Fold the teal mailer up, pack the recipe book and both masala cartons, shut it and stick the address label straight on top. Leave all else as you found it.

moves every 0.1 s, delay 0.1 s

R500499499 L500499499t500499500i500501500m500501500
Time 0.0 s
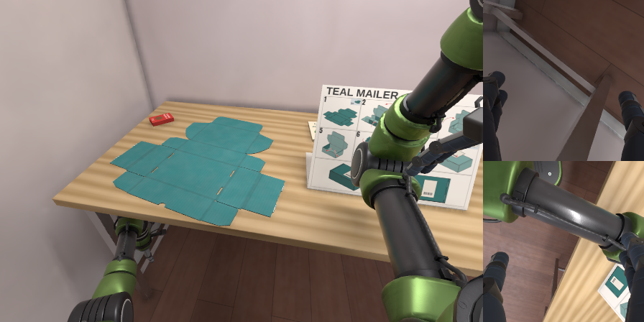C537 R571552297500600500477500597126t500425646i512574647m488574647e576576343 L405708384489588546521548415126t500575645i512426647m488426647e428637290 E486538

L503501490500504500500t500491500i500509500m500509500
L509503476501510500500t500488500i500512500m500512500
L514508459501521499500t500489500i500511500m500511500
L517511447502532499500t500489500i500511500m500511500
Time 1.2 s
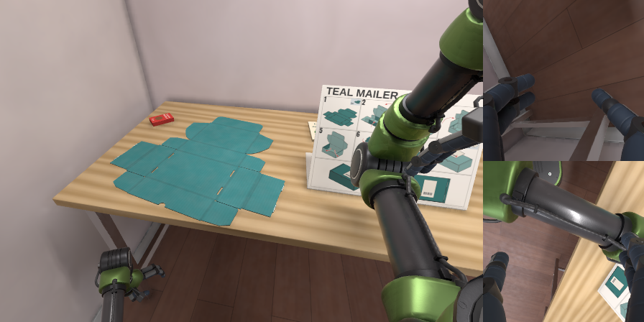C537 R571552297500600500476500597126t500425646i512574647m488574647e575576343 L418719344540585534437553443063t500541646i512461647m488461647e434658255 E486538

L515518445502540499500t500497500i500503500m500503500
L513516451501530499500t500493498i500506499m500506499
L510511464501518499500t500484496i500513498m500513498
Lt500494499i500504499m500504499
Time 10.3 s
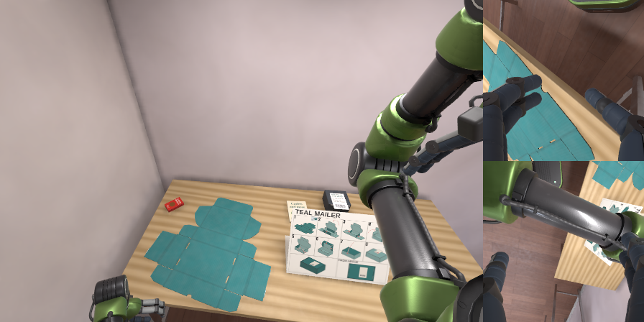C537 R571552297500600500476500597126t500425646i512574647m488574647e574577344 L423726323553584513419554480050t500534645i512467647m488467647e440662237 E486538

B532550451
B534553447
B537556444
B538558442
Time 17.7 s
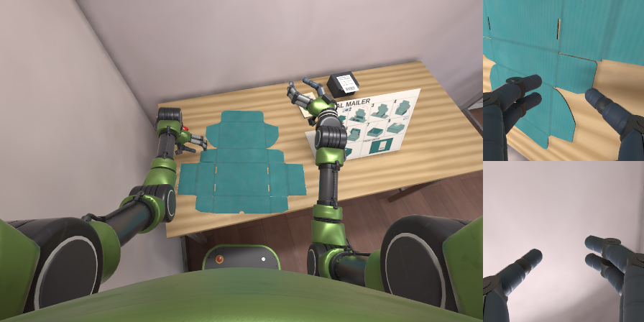C564 R550648393445505583417485446049t500466646i512533647m488533647e556654251 L452720373554584500416554500050t500534645i512467647m488467647e442644288 E500564

R497590498461498496500
R498590492460498496500
R498590487459498496500
R498588480456498497500
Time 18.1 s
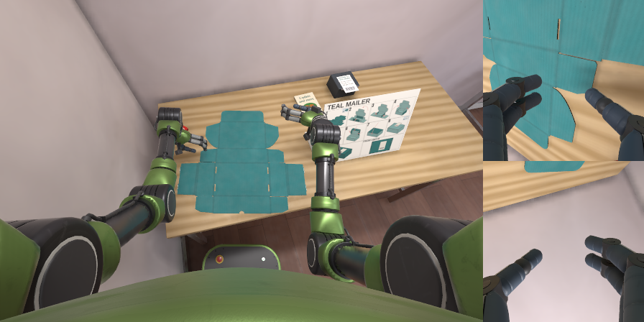C564 R549679393444542571417466455049t500466646i512533647m488533647e556654258 L452720373554584500416554500050t500534645i512467647m488467647e442644288 E500564

R498585473453498497500
R498578466449498497500
R498567462447498497500
R499548463452499498500
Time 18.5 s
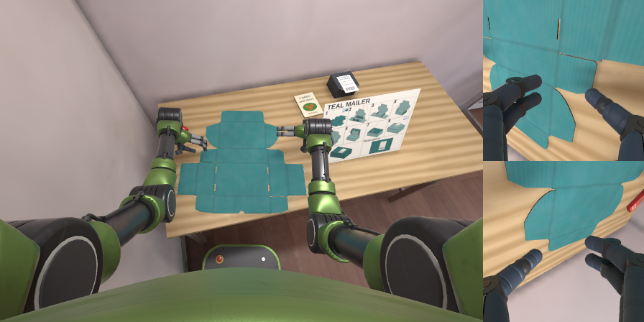C564 R548709383444574537417449477049t500466646i512533647m488533647e557651270 L452720373554584500416554500050t500534645i512467647m488467647e442644288 E500564

R499529467460500498500
R500513478474500498500
R500504488
hold
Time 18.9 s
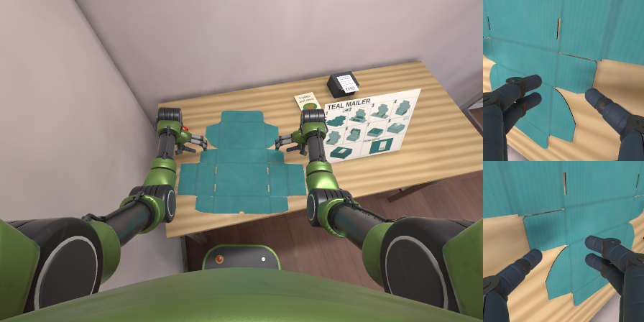C564 R548720372446584503416446499049t500466646i512533647m488533647e558646285 L452720372554584499416554500050t500534645i512467647m488467647e442644288 E500564

hold
hold
hold
hold
hold
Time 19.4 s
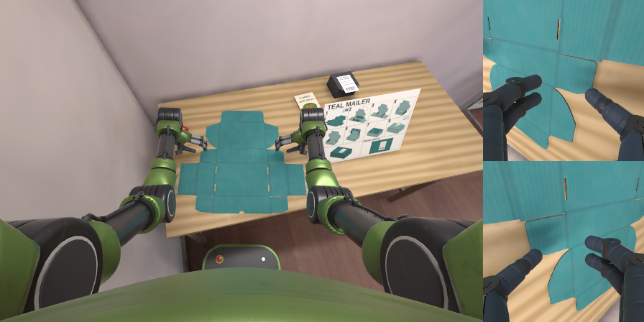C564 R548720372446584501416446500049t500466646i512533647m488533647e558645287 L452720373555584500416555500050t500534645i512467647m488467647e442645288 E500564

hold
R500499498
hold
hold
R500499499
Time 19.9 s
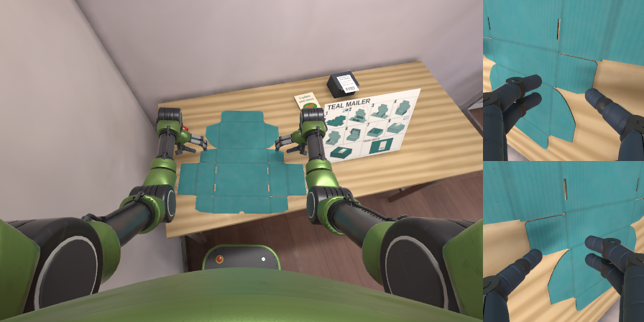C564 R548720372446584501416446500049t500466646i512533647m488533647e558645287 L452720372555584499416555500050t500534645i512467647m488467647e442645288 E500564

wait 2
R500504499 L500504500
R500510499 L501510500
R500516500 L501516501
R501519501 L501520501
R501521501500501500500 L501522501
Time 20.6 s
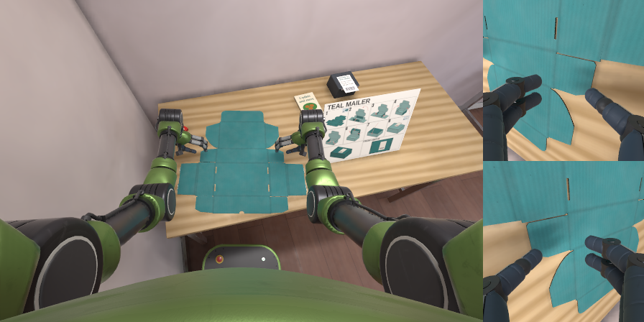C564 R548722372446584501416446500049t500466646i512533647m488533647e558645288 L452722373555584499416555500050t500534645i512467647m488467647e442644289 E500564

R501521500 L501522501
R501520499 L501520501
R501517499500500500500 L501517501
R501513500 L501513500
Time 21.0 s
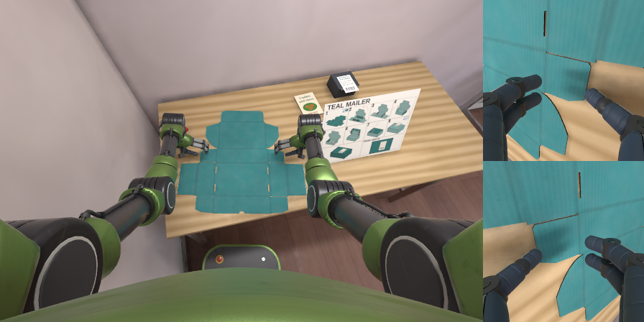C564 R548730372446584501416446501049t500466646i512533647m488533647e558643291 L453730374555584499416555500050t500534645i512467647m488467647e442642293 E500564

R501509499 L501508500
L500505499500501500500
R500502499
R499502499 Lt500503501
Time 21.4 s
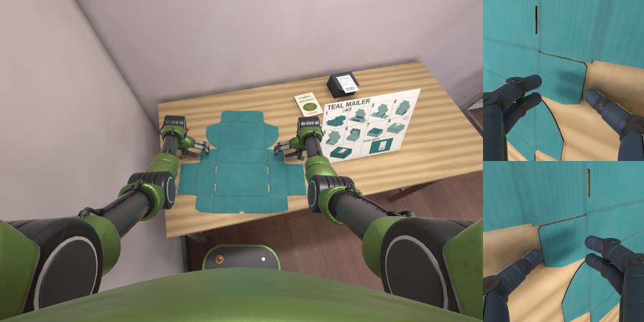C564 R549733373446584501416446501048t500468645i512533647m488533647e559641294 L453733374554584500416554501048t500532645i512467647m488467647e442640296 E500564

Rt500497500 L501502498500500500500
Lt500505501
Rt500496501
R499501499500500501500t500495501 Lt500506502
